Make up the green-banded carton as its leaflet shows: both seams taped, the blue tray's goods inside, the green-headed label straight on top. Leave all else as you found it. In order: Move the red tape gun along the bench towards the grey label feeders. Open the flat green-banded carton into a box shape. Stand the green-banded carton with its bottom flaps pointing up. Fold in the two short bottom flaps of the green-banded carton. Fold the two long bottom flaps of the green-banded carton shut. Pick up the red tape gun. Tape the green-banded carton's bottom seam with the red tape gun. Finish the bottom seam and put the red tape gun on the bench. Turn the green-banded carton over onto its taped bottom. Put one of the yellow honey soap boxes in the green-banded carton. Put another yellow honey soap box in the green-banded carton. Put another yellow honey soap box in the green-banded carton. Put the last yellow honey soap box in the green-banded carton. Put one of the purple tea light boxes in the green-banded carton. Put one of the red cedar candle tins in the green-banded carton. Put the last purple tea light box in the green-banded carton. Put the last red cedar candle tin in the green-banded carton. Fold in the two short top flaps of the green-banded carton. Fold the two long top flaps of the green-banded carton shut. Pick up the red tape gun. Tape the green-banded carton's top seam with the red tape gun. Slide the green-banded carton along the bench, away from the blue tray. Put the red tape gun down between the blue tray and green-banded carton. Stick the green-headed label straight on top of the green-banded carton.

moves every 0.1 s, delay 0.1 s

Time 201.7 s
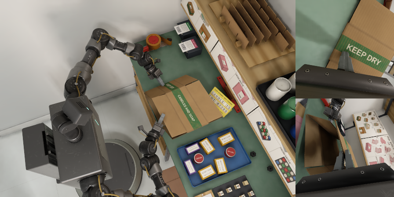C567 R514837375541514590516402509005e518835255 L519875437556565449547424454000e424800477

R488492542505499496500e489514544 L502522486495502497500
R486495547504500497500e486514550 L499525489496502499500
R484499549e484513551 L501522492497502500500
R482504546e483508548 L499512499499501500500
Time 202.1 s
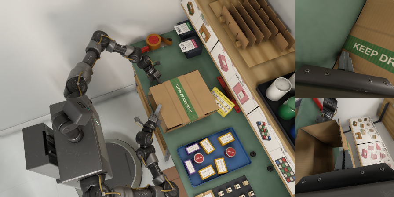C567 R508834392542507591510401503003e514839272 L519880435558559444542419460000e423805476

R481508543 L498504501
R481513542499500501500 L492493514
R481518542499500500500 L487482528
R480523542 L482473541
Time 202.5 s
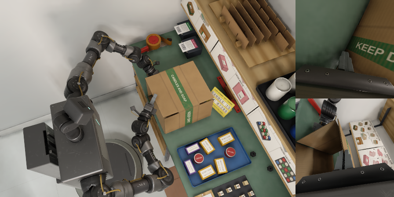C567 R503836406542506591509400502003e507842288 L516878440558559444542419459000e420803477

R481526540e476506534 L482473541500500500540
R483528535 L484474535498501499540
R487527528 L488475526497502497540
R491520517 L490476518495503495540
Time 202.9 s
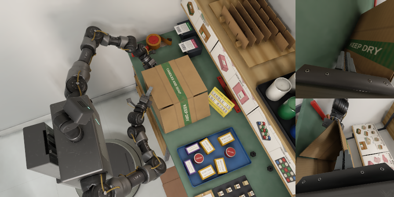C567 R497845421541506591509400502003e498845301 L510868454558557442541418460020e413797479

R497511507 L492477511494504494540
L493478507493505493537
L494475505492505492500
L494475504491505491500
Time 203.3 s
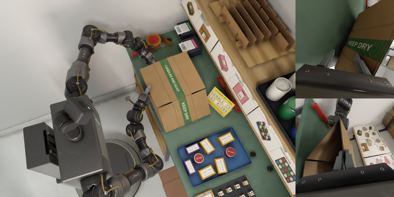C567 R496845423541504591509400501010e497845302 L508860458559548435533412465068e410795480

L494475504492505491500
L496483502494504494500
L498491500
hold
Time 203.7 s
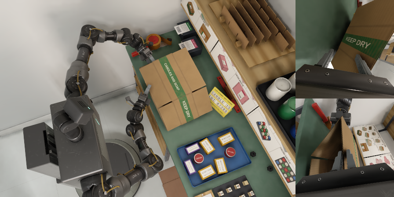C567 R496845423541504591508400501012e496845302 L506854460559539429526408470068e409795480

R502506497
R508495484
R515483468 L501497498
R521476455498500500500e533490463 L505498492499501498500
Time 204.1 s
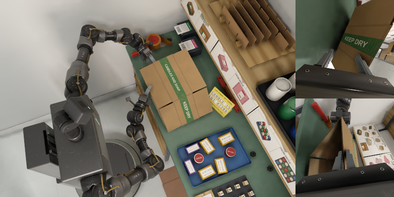C567 R499841416542505591509400502004e500845298 L506854460559539429525408471070e409795480

R522479449498500499540e533490456 L509498485
R524485446500500498540e529492451 L511501481500502498500
R524492445501500498540e524495446 L512501482500502498500
R524499445501500498540e520495443 L512501482500502497500e509501499
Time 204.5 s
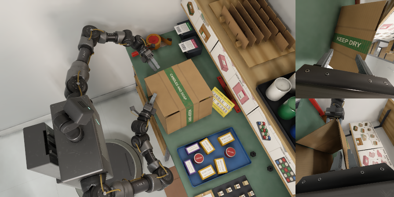C567 R506836398542505591506400502032e511841280 L509854454558537428522407470070e411796480

R524504446500500499537e516494442 L512500481e508501499
R523510448e512494443 L511499481501501498500
R521514452e507495446 L511500481501502498500
R515516460e502497455 L511500481500502498500
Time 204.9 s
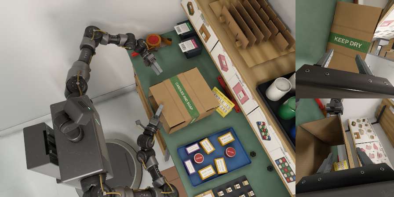C567 R514838378542504591505400502069e515839259 L514854446558536427519407469070e414797479

R506515466e497501463 L512500481500502498500
R491513466e489508468 L511500481500502498500
R480510462e484513466 L511500482500502497500
R483508458498497500500 L511500482500502497500
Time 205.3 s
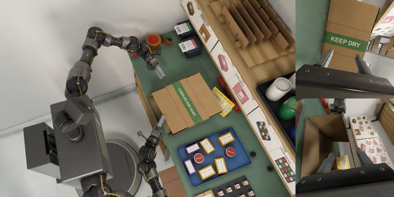C567 R510844363541505591506400502069e512841245 L518854438557533425514406469070e418799478

R495508454496494500500 L511500482
R510507452494490500500 L508500487
R518507451493488500500
R522506450492487500500e512432440
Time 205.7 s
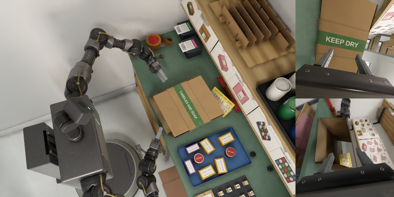C567 R513846345530511595505401510069e513828224 L521854434557533424513406469070e421800478

R523506451492487500500e504436447
R525507455492487500500e499442455
R529508461493488500500
R535509471493488500500
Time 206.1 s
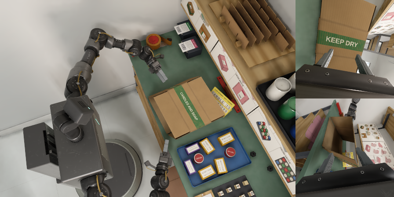C567 R520848330517519597503402519069e513807206 L521854434557533424513406469070e420800478

R541510481494488499500
R547510493495488498500
R551511502496489498500
R554511509497489497500e522493532
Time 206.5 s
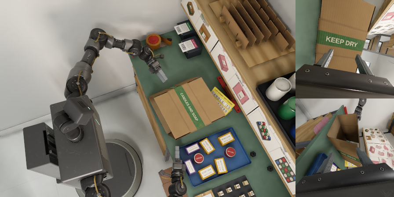C567 R539853325501526597497403526069e516800207 L521854434557533424513406469070e420800478

R556512513497490497500e524498541
R557512515497490497500e523500545
R554511516498491497500e521505549
R536507510498494498500e513505534
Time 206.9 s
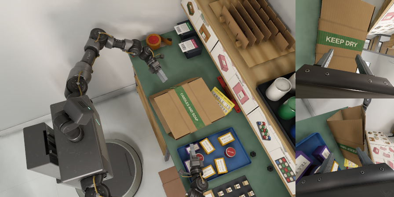C567 R560857330489529595490404527069e525800223 L521854434557533424513406469070e420800478

Re505503515
hold
R499500499
hold
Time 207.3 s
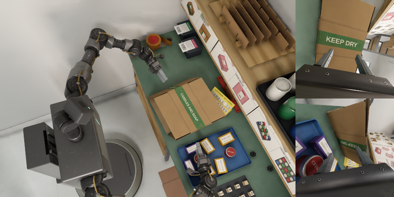C567 R562857330488529595489405528069e526801227 L520854434557533424513406469070e421800478

hold
hold
hold
hold
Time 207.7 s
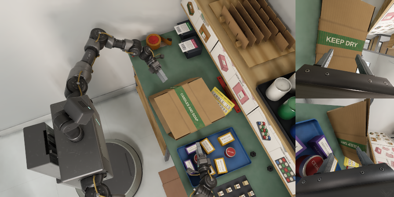C567 R562857331488530595489405528069e526801227 L521854434557533424513406469070e421800478

hold
L500499500
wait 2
R501500512502498500500 L504501493500499499500
R502500525503497500500 L508503487500498499500
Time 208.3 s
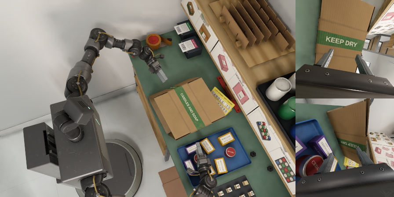C567 R562857331488529595489405528069e526801228 L521854434557533425513406469070e421800478

R501500535504496501500 L511505482500497499500
R501501535503496501500 L512504482499497499500
R497500529502497501500 L511502481
R493499524 L509500482499499499500
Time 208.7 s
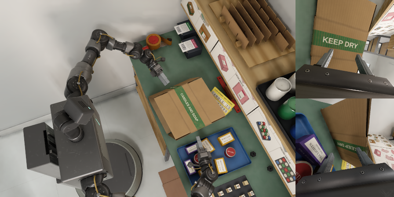C567 R563857344482525595489403523069e529806240 L525855427560531426513405470070e423803476

R487496526504500502500 L504497492495499497500
R483493532509500504500 L498495503489500495500
R481492535511500506500 L493495515486500493500
R481492536512500506500 L491495518485500492500
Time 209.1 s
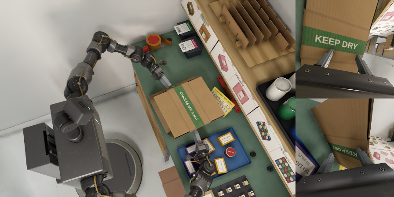C567 R558855355481515597493401514070e528812245 L525854427561520424508402481070e422807476

R481494536512500506500 L491498517485500492500
R482496534511500506500 L492499515485500493500
R487493524507500504500 L495495509490500495500
R494487512502500502500 L498489503495500498500
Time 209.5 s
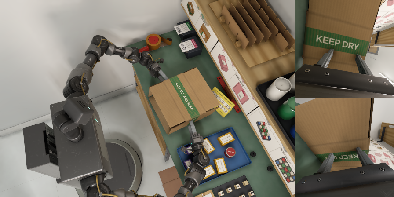C567 R552853367481500598500400500069e525821253 L522853433562501422501400499070e419815473

R498478504497500505500e508483495 L501480498496500505500
R500471502494500511500e510475492 L502472497494501512500
R502466503491500518500 L505466498491501518500
R504463505489500522500 L508462500489501521500
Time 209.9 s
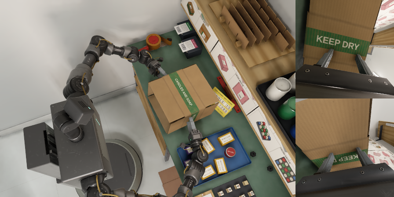C567 R552846368481502598510401504069e528814251 L522846434562503422510401504070e417810476

R507464506487500524500 L512463502488501524500
R510465507487501525500 L515464503487501525500
R513468509486501527500 L519467505486501527500
R515472511486501528500 L521472507486501529500
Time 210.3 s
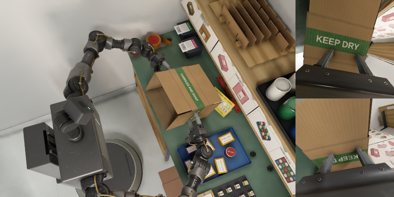C567 R556833369480510597541410518069e531804250 L526833436559511420541410518070e421802477

R516478512486501529500 L523478508486502529500
R517484511486501529500 L523484507486502529500
R517490511486501529500 L524491507486502529500
R516497510486501529500 L523497506487501529500
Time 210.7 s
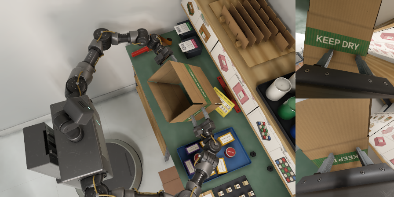C567 R564825373475519595574440531069e533798259 L535825440551520416574441531070e434797475

R514504510487501528500 L520503505487501528500
R512509509487501527500 L517508504488501527500
R509513508488501525500 L513513503489501525500e545490479
R506515506490500522500 L511515501490501523500e540495478
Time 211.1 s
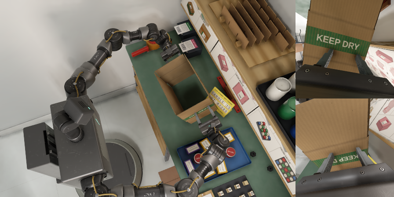C567 R569827375470523592589472536069e533796272 L541827442543523413589471536070e452791467

R503519505491500519500 L507518499491500519500e533503480
R501519504493500516500 L505518498493500516500e529506481
R499516503495500510500 L503516497496500510500e517508485
R498512502 L502513498
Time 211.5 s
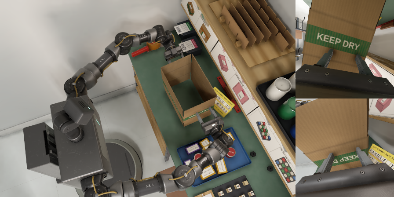C567 R570835376464524590593499537069e530798285 L543834443536524410593499537070e462793460

R500508498 L499508502
R503502492 L496502508
R509496480 L492496519
R512489473 L489489526
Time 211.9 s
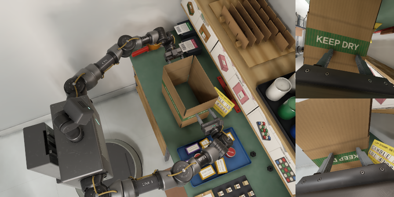C567 R571836373464524590593500537069e530799284 L542836446536524410593500537070e463794460

R510490478 L491490520
R504494489 L495494509
hold
hold
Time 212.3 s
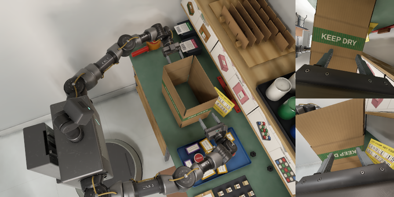C567 R573833367464524590593500537069e532797279 L540833451536525410593499537070e463793460

hold
hold
hold
hold
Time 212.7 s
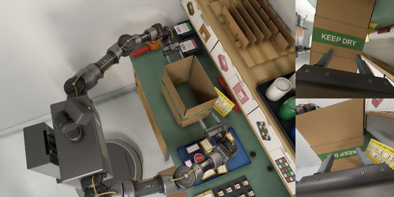C567 R573833367464524590593500537069e532797279 L540833451536525410593499537070e463793460

hold
L500501501
hold
L500500500
hold
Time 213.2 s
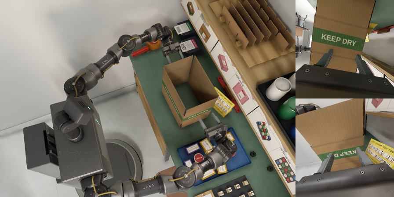C567 R574833367464524590593500537069e532797279 L540834452536525410593500537070e463793460

hold
R506484501501503498540 L488484493499499502538
R511468503501507496500 L476468486498499504500e458474529
R515455503501510495500 L464455482498499504500e445474535
R513454503501511495500 L461453481499500505500e445485529
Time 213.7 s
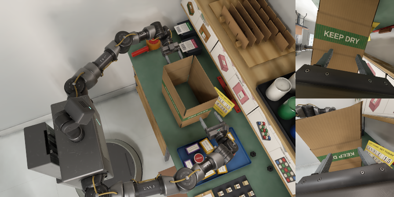C567 R576827368469525592595497532093e533792274 L535827449537524410592503538085e451786469

R515456503501511495500 L462454482500499505500e445496524
R515460505500510496500 L467458481499499505500e449503518
R507471512500506497500 L481471479
R496487520 L497486475
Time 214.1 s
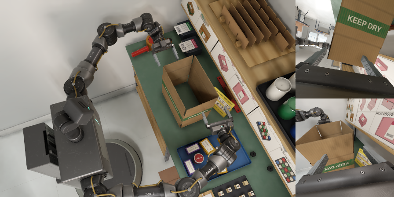C567 R582809370484526595598491519109e534786268 L521809441537526411591509540108e433787477

R489499526 L509497474
R490503527 L513501474
R490504524 L511503476
R489504522 L509504477
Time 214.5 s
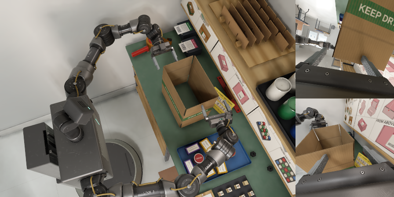C567 R579809379484526595598491519109e534787274 L524809433536525410591510540108e433791476

R490506521501500497500 L508506478499500503500
R490508522502499494500 L508508478497499506500
R492510520504498491500 L507510480494499508500
R494512518506498490500 L506511482492498508500
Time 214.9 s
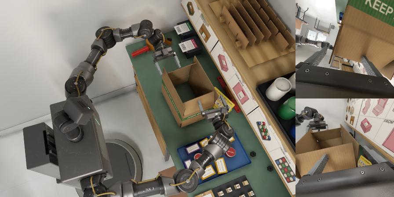C567 R576811386484525595597486520109e533789279 L527811425537526411590514541109e435796475

R496513516508498488500 L504513484490498510500
R499515513508498486500 L503514487488498512500
R500520510510498484500 L501520490486498515500
R501525507510497482497 L500523494485497516500
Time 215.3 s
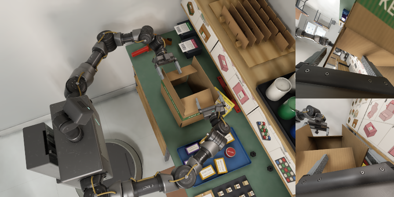C567 R574815392484517597592466521110e531794283 L528816419537518409585533541108e436803473

R499520504509497476500 L502517498485496522500
R497509502507497470493 L506506502486496527493
R493500500506497468500 L509498503487496529500
R491499499505496471487 L509499503489497527482
